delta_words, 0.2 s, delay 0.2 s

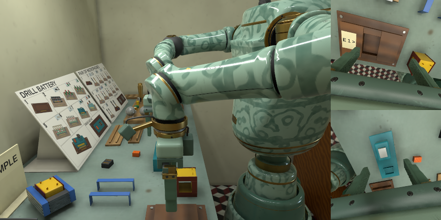R -18 290 721, 0 100 -1, -100 0 4, 76. L 3 297 433, 0 100 0, 4 0 100, 110. Base. Camera 1198, -1 29 96, 100 3 0

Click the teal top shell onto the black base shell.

R down 59 away 2 tipright 1 L right 0 B500500500
